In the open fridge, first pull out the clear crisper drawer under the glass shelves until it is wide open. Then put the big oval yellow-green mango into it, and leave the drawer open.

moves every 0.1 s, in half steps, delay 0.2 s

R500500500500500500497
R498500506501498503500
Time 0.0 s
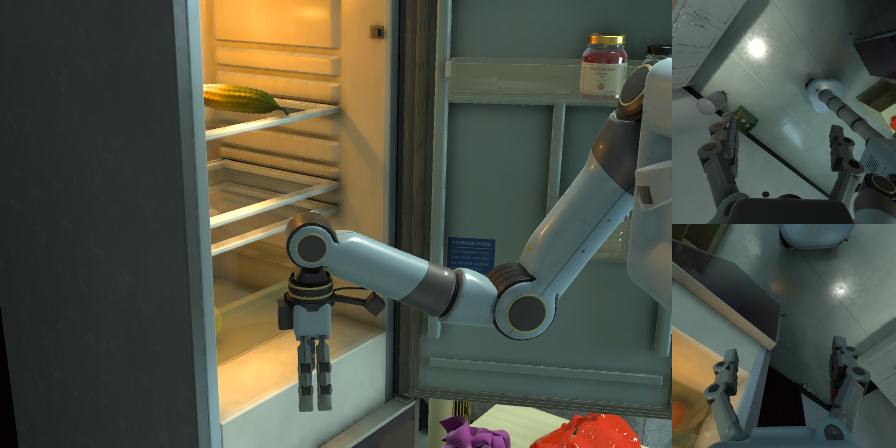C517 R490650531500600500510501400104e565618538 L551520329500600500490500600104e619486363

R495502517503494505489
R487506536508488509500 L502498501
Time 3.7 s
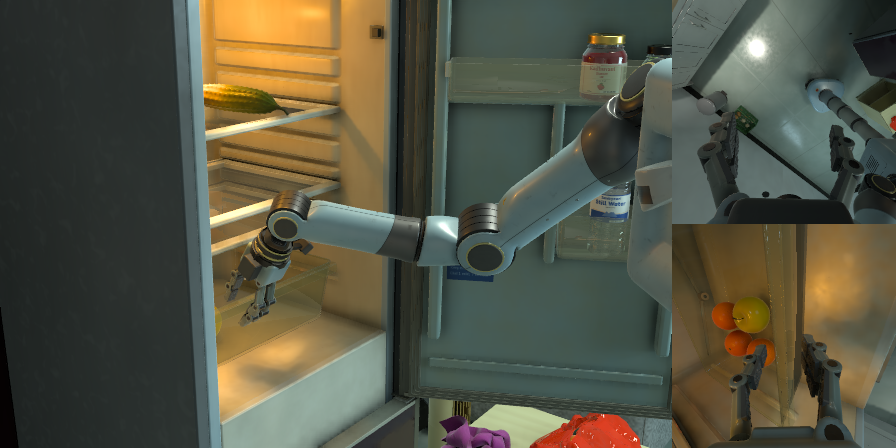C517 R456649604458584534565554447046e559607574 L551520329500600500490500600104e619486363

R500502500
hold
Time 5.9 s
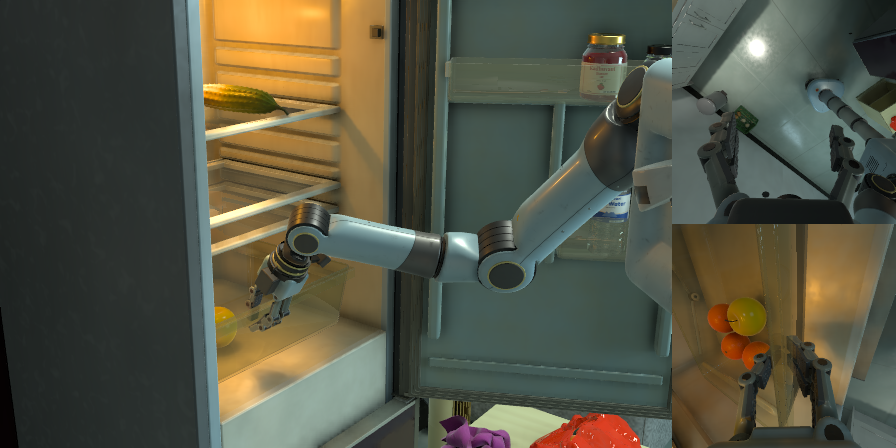C517 R466652597458584535565555447012e568614574 L550520330501600500490500600104e619486363

R559494451
R559494451
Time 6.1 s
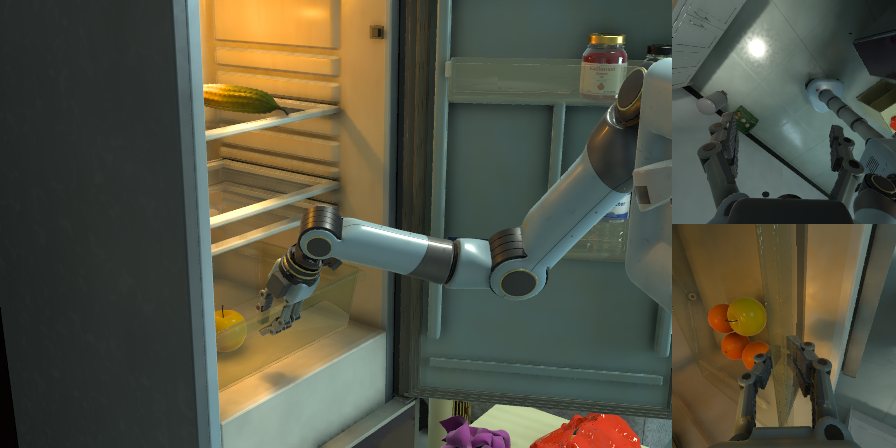C517 R472652591458584535564555447012e575618573 L550520330501600500490500600104e619486363

R559494451
R557494453
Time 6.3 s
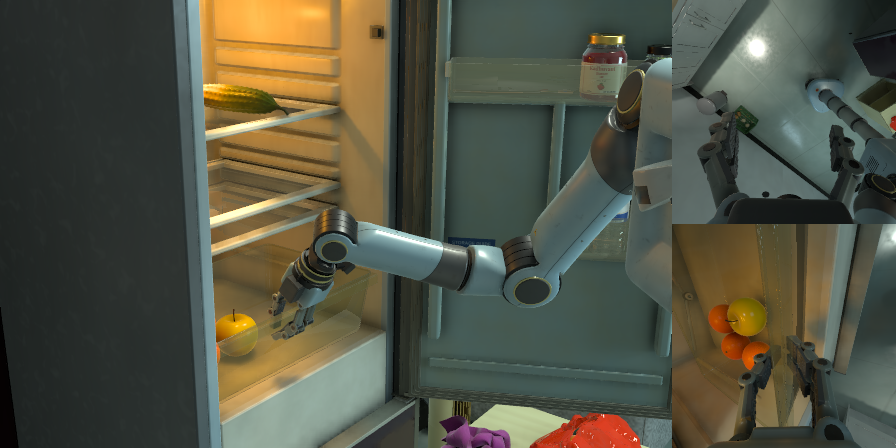C517 R476652588458584535564555447012e577620572 L550520330501600500490500600104e619486363

R554494454
R551494457
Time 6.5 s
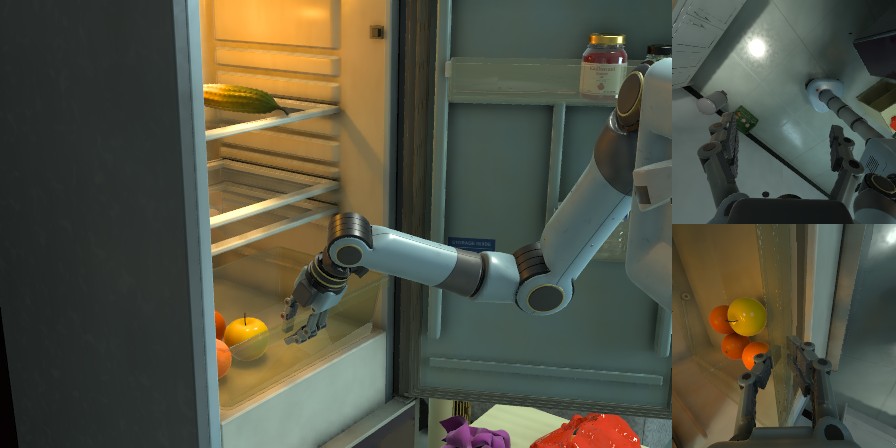C517 R482652583458584535564555447012e582622571 L550520330501600500490500600104e619486363

R549494459
R543494463
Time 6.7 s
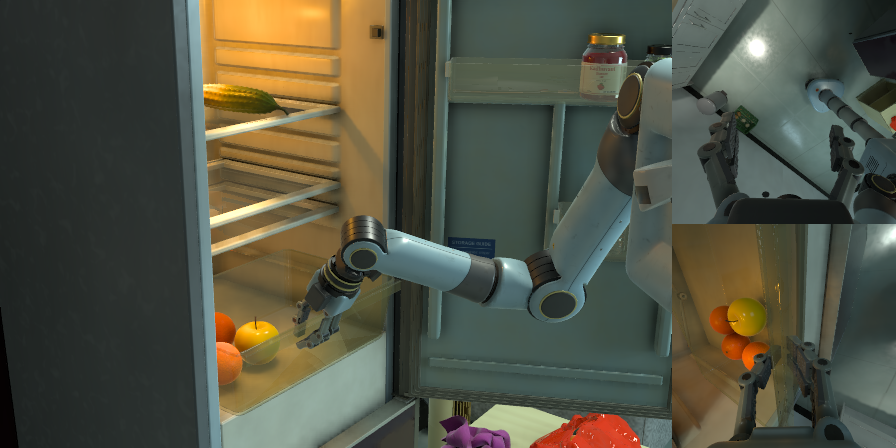C517 R487652579458584535564555447012e586625569 L550520330501600500490500600104e619486363

R540494466
R532494472
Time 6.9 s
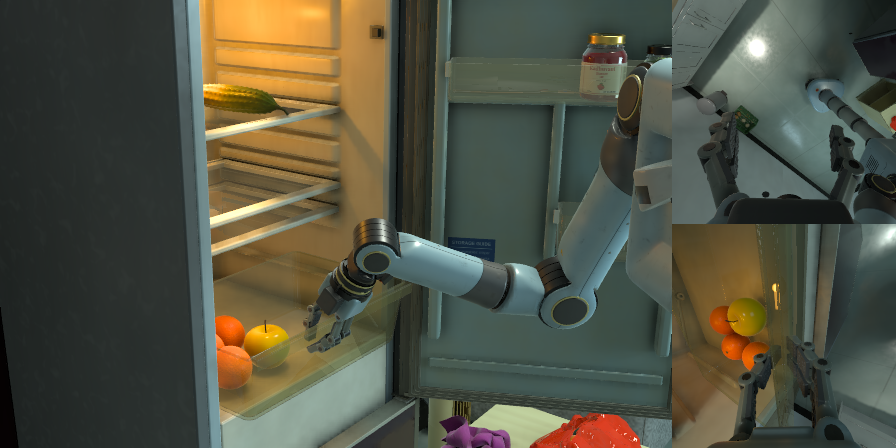C517 R491652575458584535564555447012e590627567 L550520330501600500490500600104e619486363

R526494477
R520494483
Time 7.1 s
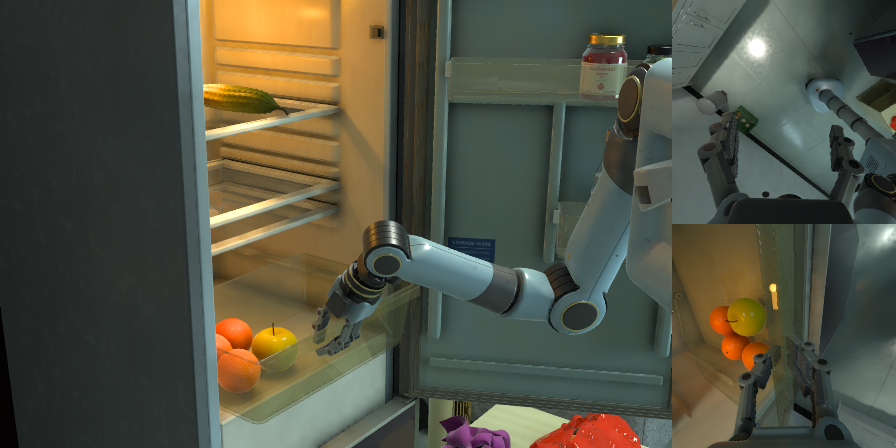C517 R495652573458584535564555447012e593628565 L551520329501600500490500600104e619486363

R514494488
hold
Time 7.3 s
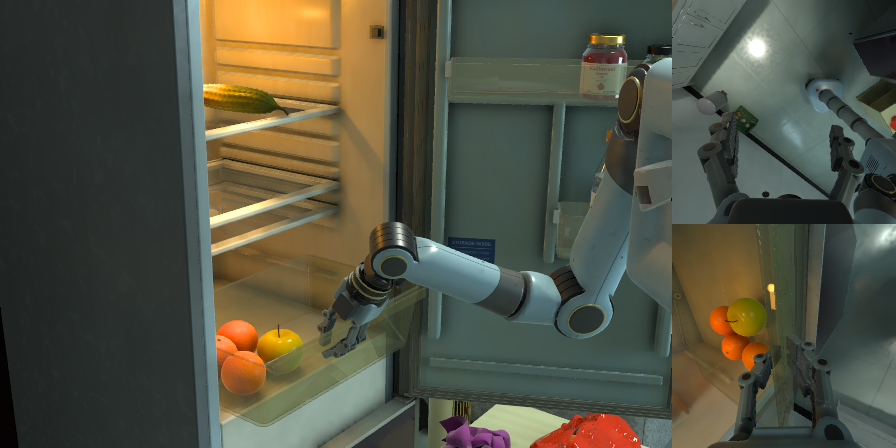C517 R497652571458584535564555447012e595629563 L551520329501600500490500600104e619486363

hold
hold
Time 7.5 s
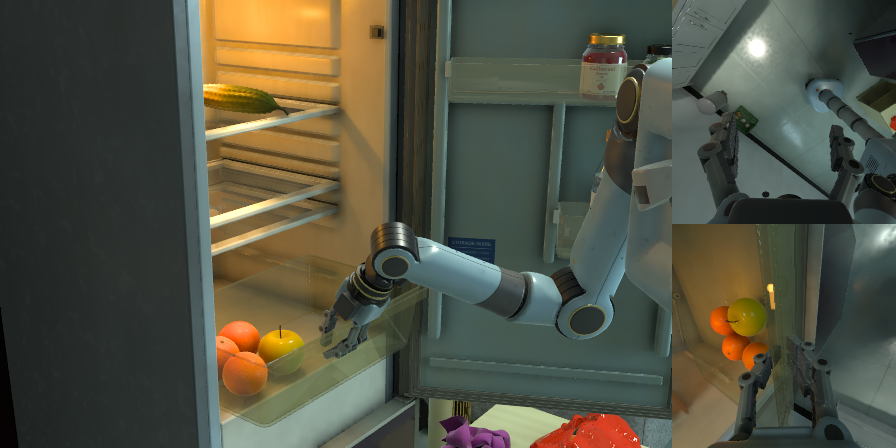C517 R497652571458584535565555447012e596629563 L550520330501600500490500600104e619486363

hold
hold
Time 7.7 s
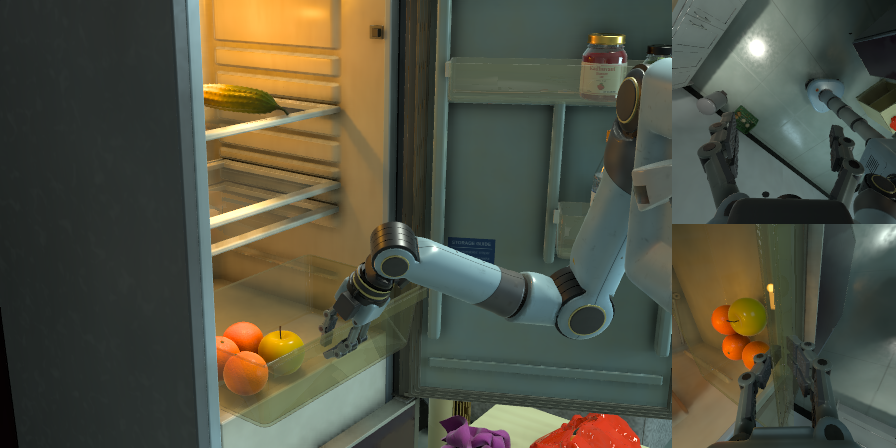C517 R497652571458584535565554447012e595629563 L550520330501600500490500600104e619486363

hold
hold
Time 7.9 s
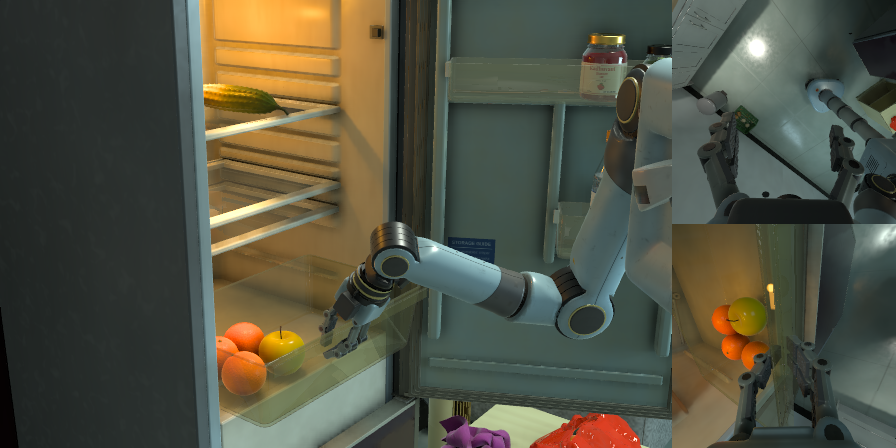C517 R497652571458584535565554447012e595629563 L550520330501600500490500600104e619486363

hold
hold
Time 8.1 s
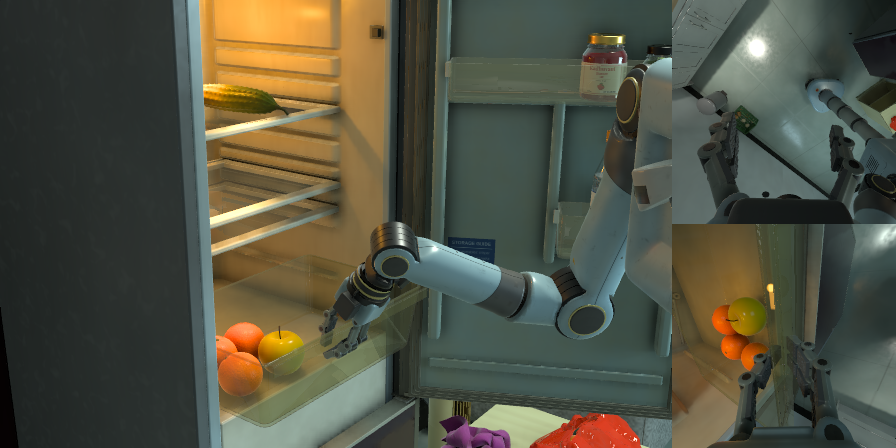C517 R497652571458584535565554447012e595629563 L550520330501600500490500600104e619486363

R509494490500500500537
hold
